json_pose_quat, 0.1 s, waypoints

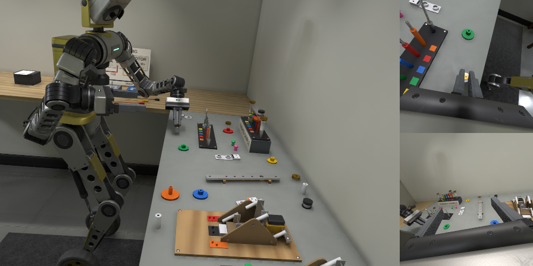R 306 -447 283, 92 40 -7, 39 -92 -4, 110. L 395 13 58, 13 -63 -77, -98 -20 0, 10. Base. Camera 487 -1275 535, 1 93 -37, 99 3 10
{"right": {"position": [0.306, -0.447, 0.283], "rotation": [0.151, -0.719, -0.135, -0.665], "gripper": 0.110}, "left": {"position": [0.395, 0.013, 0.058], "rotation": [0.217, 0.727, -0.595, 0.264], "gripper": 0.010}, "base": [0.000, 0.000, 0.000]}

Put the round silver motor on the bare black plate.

{"left": {"position": [0.455, 0.034, 0.138], "rotation": [0.169, 0.819, -0.461, 0.296], "gripper": 0.000}}
